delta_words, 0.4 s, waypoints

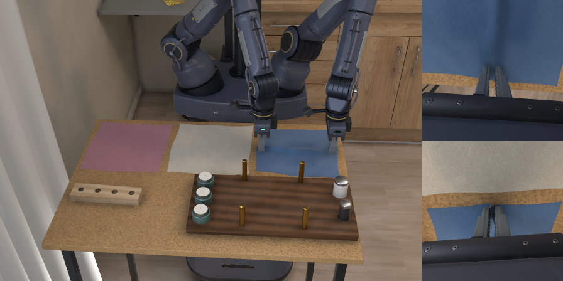R 126 1013 1279, 0 100 0, 9 0 100, 9. L 344 1013 1256, 0 100 0, 10 0 100, 9. Base. Camera 1026, -2 61 79, 100 3 0

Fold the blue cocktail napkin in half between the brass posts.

R down 3 tipaway 0 close 7 L down 3 away 1 tipaway 0 close 9 B500500500
